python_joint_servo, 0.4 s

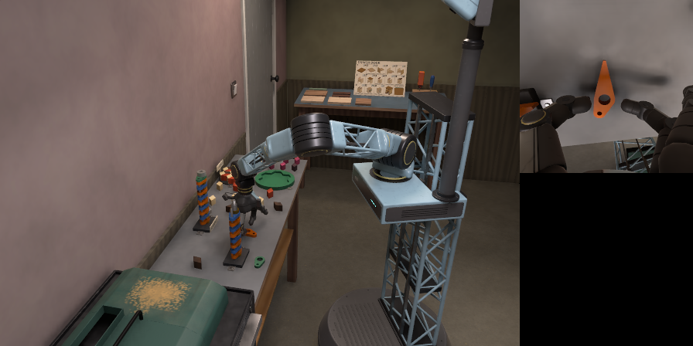R joints -41 67 -62 117 77 55 53, 621 -70 24, -2 -3 -100, -49 -87 3, 46, tips 0 -36 158, 30 124 157, 0 34 160, -30 124 157. Torso joints 555. Base. Camera 708 1483 1017, -8 -90 -43, -99 10 -2
arm.servo_j([-0.713, 1.165, -1.085, 2.047, 1.348, 0.958, 0.925])
arm.gripper.move(0.046)
arm.move_thumb(0.000, -0.036, 0.158)
arm.move_index(0.030, 0.124, 0.157)
arm.move_middle(0.000, 0.034, 0.160)
arm.move_ring(-0.030, 0.124, 0.157)
torso.move(0.555)
base.move(0.000, 0.000, 0.000)

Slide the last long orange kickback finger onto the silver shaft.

arm.servo_j([-0.701, 1.187, -1.054, 2.040, 1.384, 0.930, 0.944])
arm.gripper.move(0.047)
arm.move_ring(-0.030, 0.124, 0.158)
